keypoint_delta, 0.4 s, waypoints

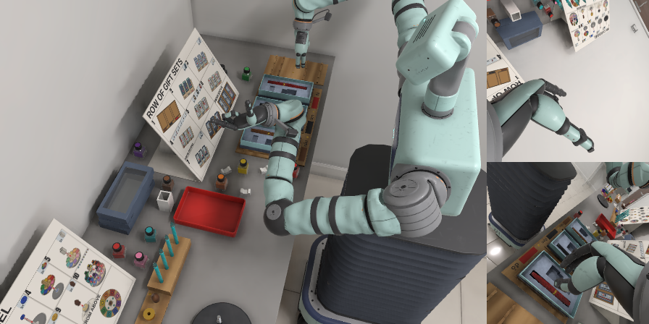R 198 988 1196, 8 98 19, -26 20 -94, 20, tips 13 23 105, 20 55 105, 5 55 105. L -35 769 742, -45 -83 -32, 86 -50 12, 61, tips 13 11 103, 13 -89 104, 5 -37 62. Base. Camera 1142, 0 79 61, 100 0 0

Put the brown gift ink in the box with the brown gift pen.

R496502501499501496501499504t500500500i500499500m500500500 L495502502494503497502499499t499500500i501500500m500499499 B500500500
